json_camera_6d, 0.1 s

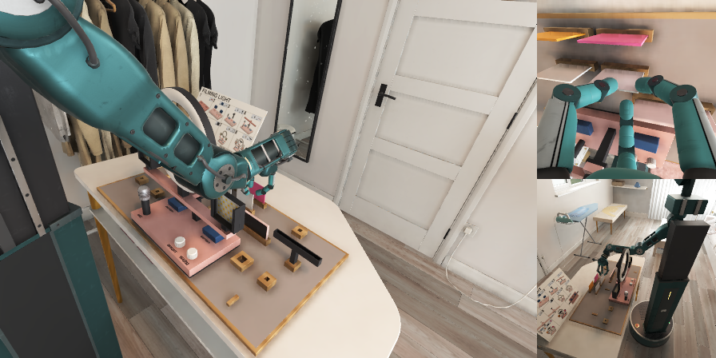R -52 31 898, -30 72 63, 26 69 -67, 26, tips 0 -21 152, 18 11 153, -18 10 152. Base. Camera 595, 11 -85 -51
{"arm": {"position": [-0.052, 0.031, 0.898], "rotation": [0.918, 0.035, 0.395, 0.264, 0.691, -0.673], "gripper": 0.026, "thumb": [0.000, -0.021, 0.152], "index": [0.018, 0.011, 0.153], "middle": [-0.018, 0.010, 0.152]}, "base": [0.000, 0.000, 0.000]}

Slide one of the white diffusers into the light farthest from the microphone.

{"arm": {"position": [-0.055, 0.042, 0.906], "rotation": [0.921, 0.036, 0.388, 0.255, 0.697, -0.670], "gripper": 0.019, "thumb": [0.000, -0.017, 0.152], "index": [0.014, 0.008, 0.153], "middle": [-0.015, 0.009, 0.152]}, "base": [0.000, 0.000, 0.000]}
